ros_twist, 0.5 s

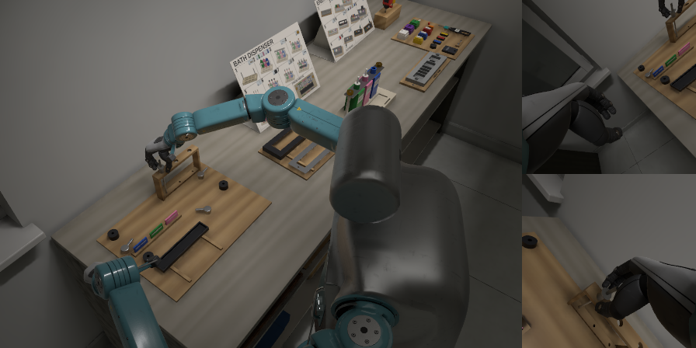R 704 -318 139, 0 0 -100, 98 -21 0, 29, tips 15 25 125, 24 69 126, 7 69 126. L 619 174 224, 1 0 -100, -92 39 0, 27, tips 15 -26 124, 24 -68 125, 7 -68 125. Base. Camera 175 592 1139, 15 -68 -72, -98 -22 1

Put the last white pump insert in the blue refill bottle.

right_twist: {linear: {x: 0.000, y: 0.000, z: 0.000}, angular: {x: 0.00, y: 0.00, z: 0.00}}
right_gripper: {position: 0.012}
right_thumb: {thumb_x: -0.001, thumb_y: 0.019, thumb_z: 0.000}
right_index: {index_x: 0.000, index_y: -0.020, index_z: 0.000}
right_middle: {middle_x: -0.001, middle_y: -0.021, middle_z: 0.000}
left_twist: {linear: {x: 0.000, y: 0.000, z: 0.000}, angular: {x: 0.00, y: 0.00, z: 0.00}}
left_gripper: {position: 0.027}
left_thumb: {thumb_x: 0.000, thumb_y: 0.000, thumb_z: 0.000}
left_index: {index_x: 0.000, index_y: 0.000, index_z: 0.000}
left_middle: {middle_x: 0.000, middle_y: 0.000, middle_z: 0.000}
cmd_vel: {linear: {x: 0.000, y: 0.000}, angular: {z: 0.000}}
